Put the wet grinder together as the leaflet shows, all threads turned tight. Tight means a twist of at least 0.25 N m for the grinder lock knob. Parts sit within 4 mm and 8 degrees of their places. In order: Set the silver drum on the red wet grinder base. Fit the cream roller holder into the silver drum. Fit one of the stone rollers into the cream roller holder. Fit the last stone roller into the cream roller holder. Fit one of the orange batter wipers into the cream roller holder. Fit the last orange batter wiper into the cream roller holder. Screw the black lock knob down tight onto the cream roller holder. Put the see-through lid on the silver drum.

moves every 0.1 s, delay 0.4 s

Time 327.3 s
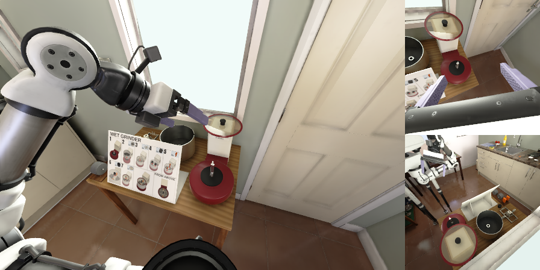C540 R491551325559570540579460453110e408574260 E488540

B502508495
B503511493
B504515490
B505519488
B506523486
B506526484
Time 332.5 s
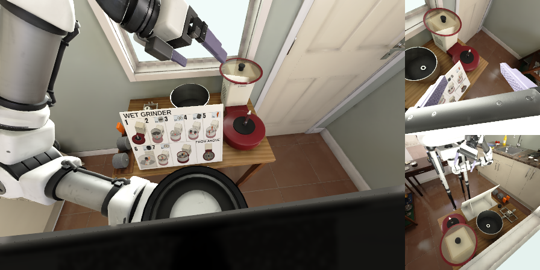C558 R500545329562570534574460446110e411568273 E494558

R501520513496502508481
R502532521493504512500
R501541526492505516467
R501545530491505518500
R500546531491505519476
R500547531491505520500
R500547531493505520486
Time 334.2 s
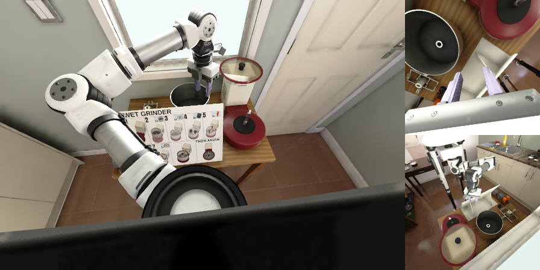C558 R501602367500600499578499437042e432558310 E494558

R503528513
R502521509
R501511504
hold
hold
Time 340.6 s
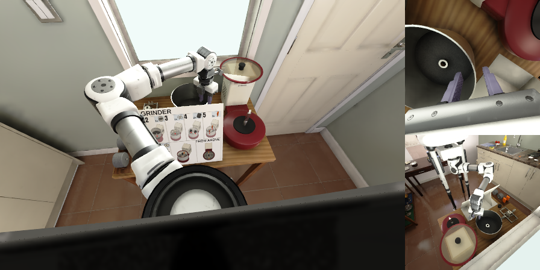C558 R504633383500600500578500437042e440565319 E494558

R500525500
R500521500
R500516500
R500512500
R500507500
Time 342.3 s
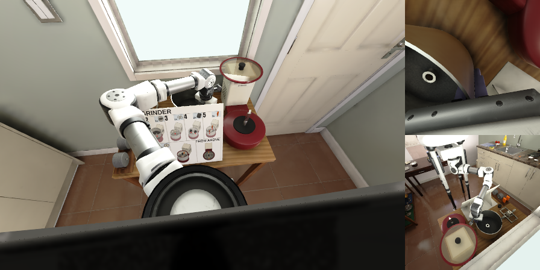C558 R505653382500600500578500437004e440576321 E494558

R500483500
R500470500
R499461500
R498456503
R498451503
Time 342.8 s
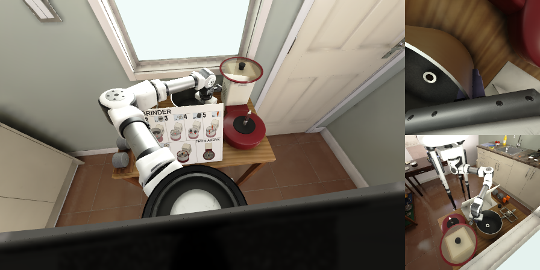C558 R505652382501600500578499437003e440576320 E494558

R499460502
R499473501
R499486500
R498491501
hold
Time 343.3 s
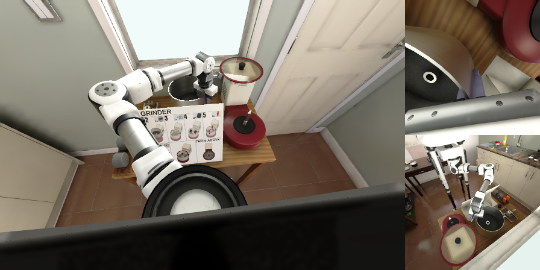C558 R505634382505600496578494438003e439569319 E494558

hold
R499493501505500507500
R499494501506500508500
R499489499506500508500
R501482497
R503471494505500506500
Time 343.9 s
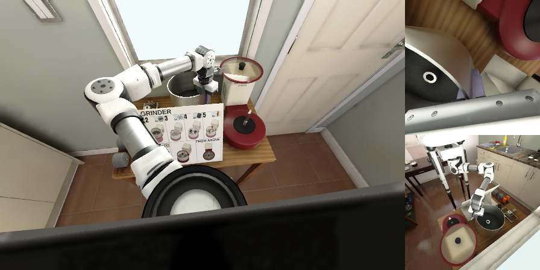C558 R505631382505600496578494438003e439566318 E494558

R505462492
R507454490
R508450489
R509448488
R510447488
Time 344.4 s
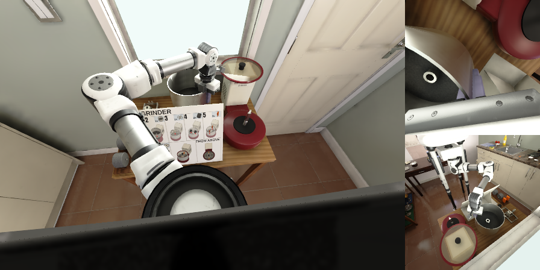C558 R506626380501600498578498438003e440562318 E494558

R511447488
R514448489
R520452490504498505500
R528457492504495505500
R535466492505493505500
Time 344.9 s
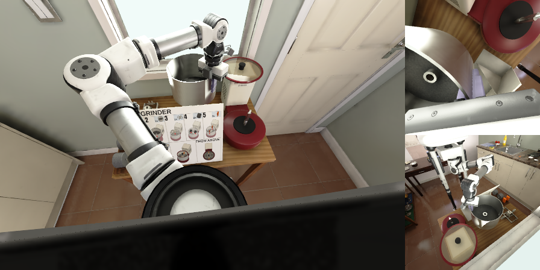C558 R511603374501600499578499438003e441550316 E494558

R541475491505493505500
R545482490504492504500e530498518
R546486489504492505500
R546489488503492505500
R546490487503492505500
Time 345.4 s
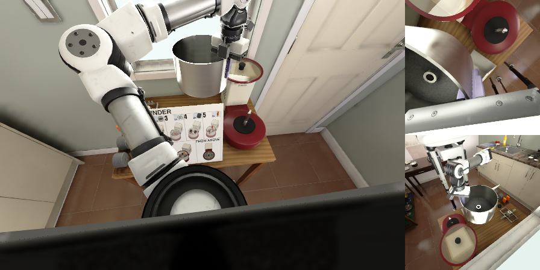C558 R524582369500600499582499443003e451538318 E494558

R546491486504492505500
R546491487504492506500e541501513
R545492487503492506500e541508514
R545496486502492506500e542502509
R543503484502492505500e538495503
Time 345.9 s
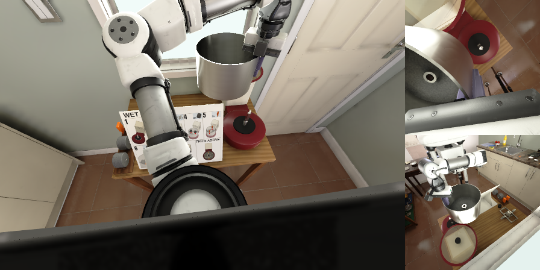C558 R550578363502600499590498457003e467537326 E494558

R537512482503494506500e532496501
R527522485502496507500e525502502
R515530490e516507503
R506532496e508509503
R501531501e506509503
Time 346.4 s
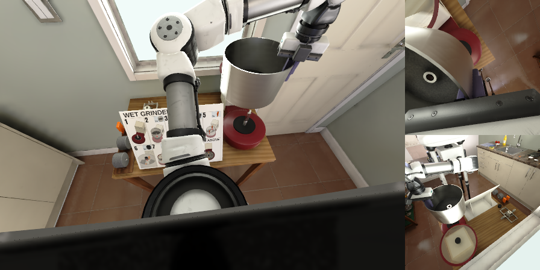C558 R575578356502600501596498473003e487539333 E494558

R499524503e506506502
R498516502e505502500
R498507501e506499499
R498499500e506495498
Re506492498
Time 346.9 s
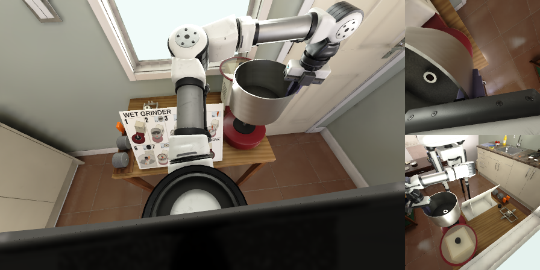C558 R584596352503600501597497476003e493546336 E494558

Re505491497
Re505492498
R498494499501500508500e505493497
Re505492498
R498495499501500508500e503491496
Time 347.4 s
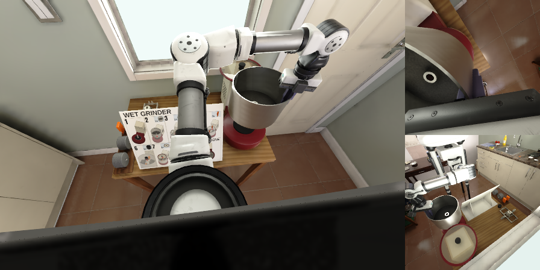C558 R584602353503600501597498476003e493549337 E494558

R498495500501500508500e503491496
R498494500e503492498
Re503493498
Re502493498
Re502493498
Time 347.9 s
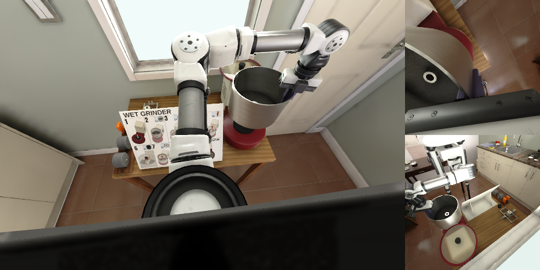C558 R584602352502600500597498476003e493549337 E494558

Re502493498
Re502493498
Re502493498
Re502493498
Re502493498
Re502493498
Re502493498
Re502493498
Re502493498
Re502493498
Re502493498
Re502493498
Re502493498
R499494499501500508500e502494497
Re502493498
Re503493496
Re501492497
Re501492498
Re501492498
Re501492498
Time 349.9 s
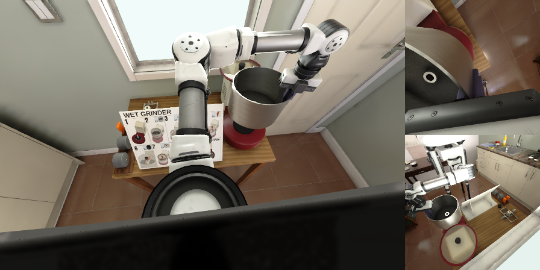C558 R584602353501600500597499476003e494549337 E494558

R498495500502500508500e502494497
R498496502e503494497
R499497503502500509500e504494497
R499498503e505494497
R499499502e503495497
R498499501e502495497
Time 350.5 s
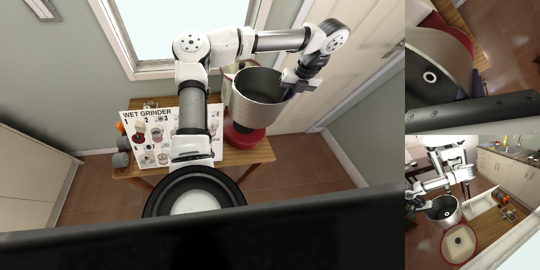C558 R584602353501600500597499477003e494549337 E494558

R498499500502500508500e501495497
R498499499e502495497
R499500499e502496497
R499500499e503495497
R499499500e502495497
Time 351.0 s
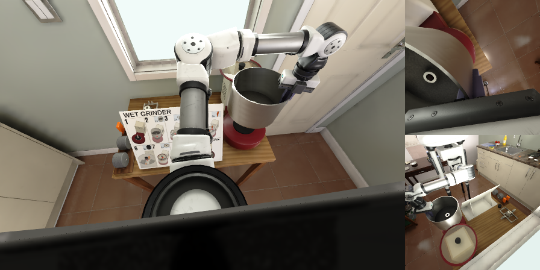C558 R584604354500600500597500477003e495550337 E494558

R498499500e502494497
R498500499e502494497
R498500499e501496498
R498499499e502496498
R498499500e503494497
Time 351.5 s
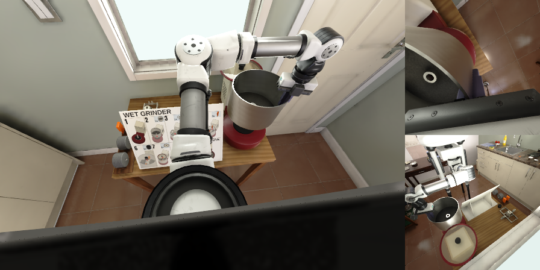C558 R584607354499600501597501477003e495551338 E494558

R499499500e502495497
R499499499e502494497
R499499499e501494497
R498499499e502496498
R498498500e502495498
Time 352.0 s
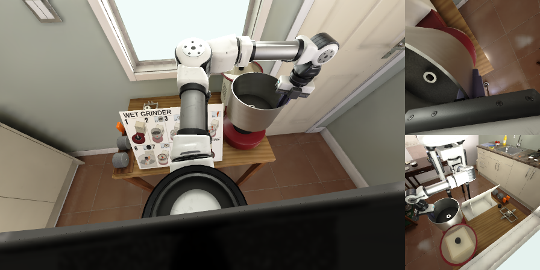C558 R584610354499600501597501477003e495552338 E494558

Re502492498
Re502492498
Re502492497
Re502492497
Re502492497
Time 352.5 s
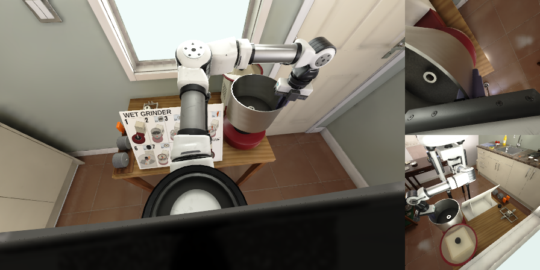C558 R584613354499600501597501476003e494554339 E494558

Re502492497
R498498499e502494497
R498506499e502498498
R498514500e502501499
R498519500e502504500
R498520499e502504500
R498520499e504504500
R498517500e504503500
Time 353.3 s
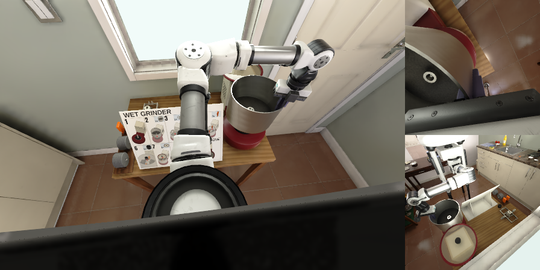C558 R584615354499600501597501476003e494555339 E494558

R498514499e504500499
R498509500e504499499
R498505499e503498499
R498503499e503496499
R498503499e503493498
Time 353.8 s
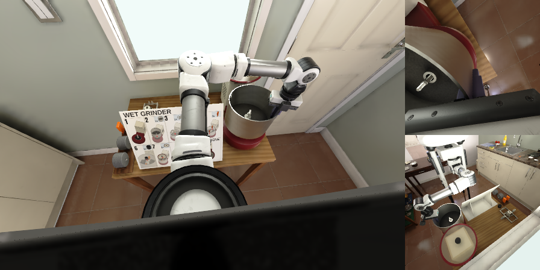C558 R584628354500600501597501476003e494561340 E494558

R498500500e503493498
R498497500e503492498
Re502492499
Re502493499
Re502493499
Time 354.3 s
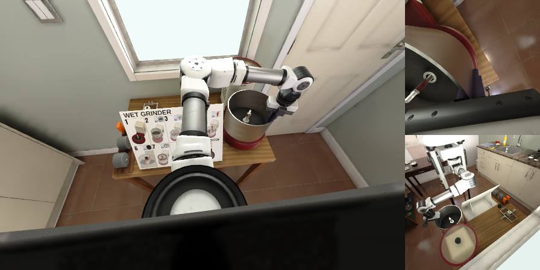C558 R584634354499600501597501476003e495564340 E494558

Re502493499
Re502493499
R500494499502500507500
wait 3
R498499500500500499527
hold
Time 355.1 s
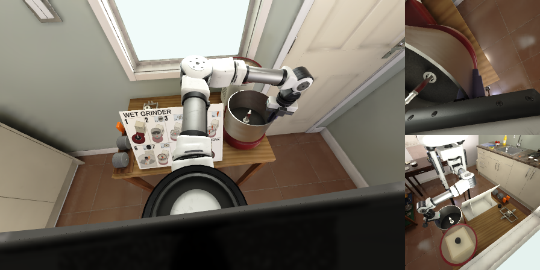C558 R584634354499600501597502476003e495564340 E494558

hold
hold
hold
R499500499
hold
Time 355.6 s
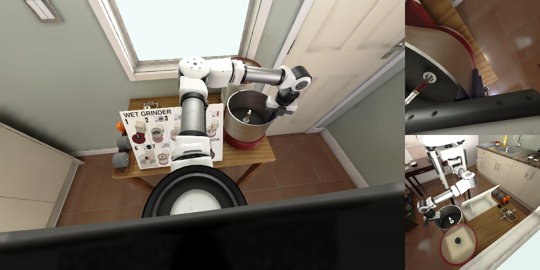C558 R584634355501600501597499476003e494565341 E494558

R499494500499500501500
R498484500
R499472500500500501500
R500462499
R500456500
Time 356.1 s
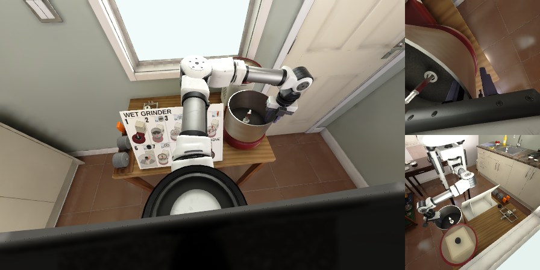C558 R584634354499600502597501476030e495564341 E494558

R499455500500500500503
R489461503501498500500
R474470507502495501506
R460483511503492501500
R451494512504491502504
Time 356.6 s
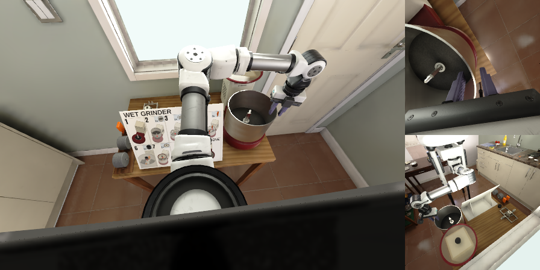C558 R583618354498600501597502476030e495556339 E494558

R447500513505491502500
R446501514505491502504
R446501514505490502500
R446501514505490502504e459498483
R447501514505490501500
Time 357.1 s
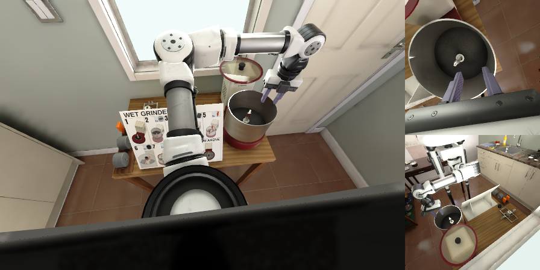C558 R568605358497600506599504486040e481547335 E494558

R447501514504490501504
R446501514505490502500
R446502513505491502500
R446504513505491502500
R447506513505490502500
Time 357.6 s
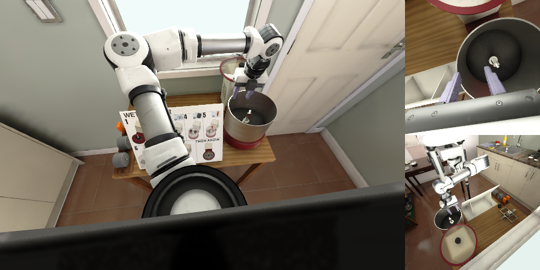C558 R539606366492599514600507505048e458545326 E494558

R447508514505490502500
R447509514505490502500
R448511513505490502500
R448512513505490502500
R448512513505491501500
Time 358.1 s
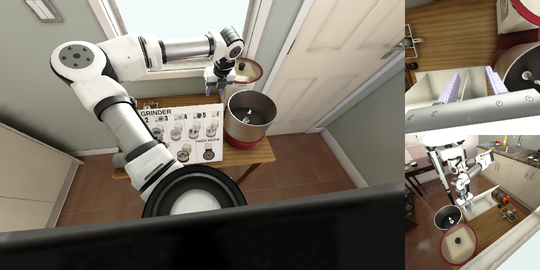C558 R510608373486597521597509523052e441544314 E494558

R447512513505491501500
R447512513505490502500
R448512513505490502500
R448512513505490502500
R447512513505490502500
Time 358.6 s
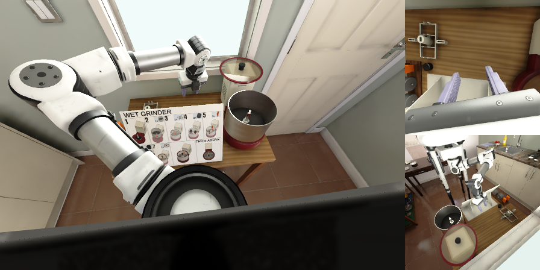C558 R482613380479594527591508541052e429547302 E494558

R447512513505491502500
R448512513506491501500
R448512513505490501500
R448512513505490502500
R449515512505491502500
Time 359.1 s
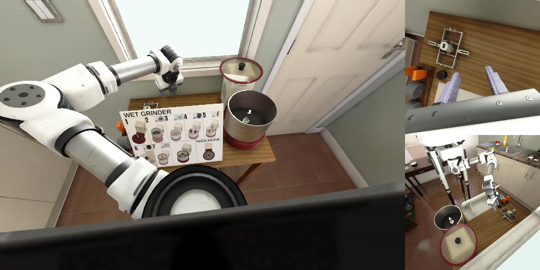C558 R454620387471591530582507558052e422551294 E494558

R452518511505491502500
R462523509504493501500
R475528507503495501500
R487528504
R495523502
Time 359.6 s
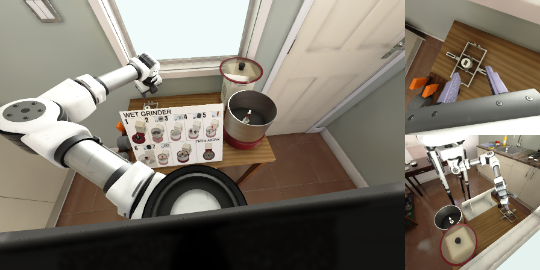C558 R426627394464587533570503571052e419558290 E494558

R499514500
hold
R501501500
R500500500
hold
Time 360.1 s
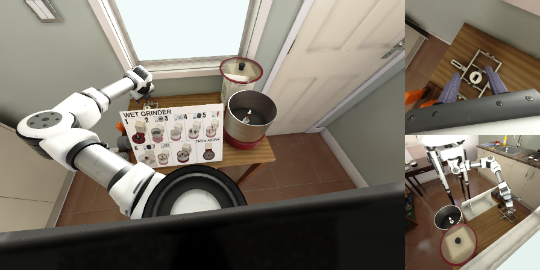C558 R413640397460585533564501576052e418567291 E494558

Re502490501
Re507475507
Re511465509
R500500500e514464511
R500501499e517465512
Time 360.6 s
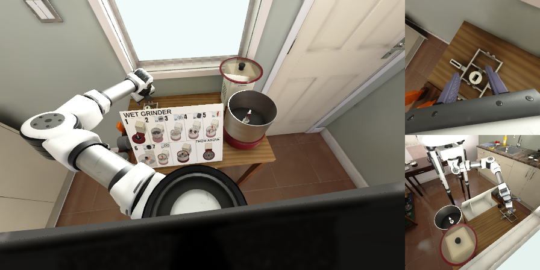C558 R414642397460585533565500576052e418568292 E494558

Re519467513
Re521470514
Re522473514
R499499500500499500500e520478512
Re512487507
